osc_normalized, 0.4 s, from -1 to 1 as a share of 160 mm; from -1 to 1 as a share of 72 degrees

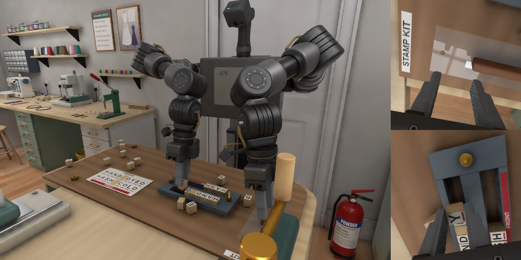R 589 -41 70, 13 -2 -99, -98 12 -13, 23. L 659 214 86, 4 14 -99, -99 13 -2, 40. Base. Camera 1159 269 433, -86 -40 -30, -41 91 -2

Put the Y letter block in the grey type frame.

[0.005, 0.001, -0.061, 0.000, 0.000, 0.000, 0.65, 0.000, 0.000, 0.000, 0.000, 0.000, 0.000, 0.27, 0.000, 0.000, 0.000]
